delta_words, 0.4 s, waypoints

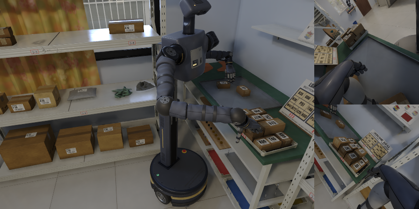R 419 694 815, 11 99 8, 82 -14 55, 96, tips 15 -12 123, 21 106 124, 4 106 125, -13 107 122, -28 104 102. L 611 823 1740, 0 100 1, -3 -1 100, 85, tips 15 3 124, 21 -97 125, 4 -97 125, -12 -97 122, -28 -98 106. Base. Camera 940, -2 52 85, 100 4 0

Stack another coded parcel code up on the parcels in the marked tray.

R right 0t500500500i500500500r500500500l500500500 L left 11 down 22 away 79 tipnear 1 cw 2 close 1t500500500i500500500m500500500r500500500l500500499 B500500500
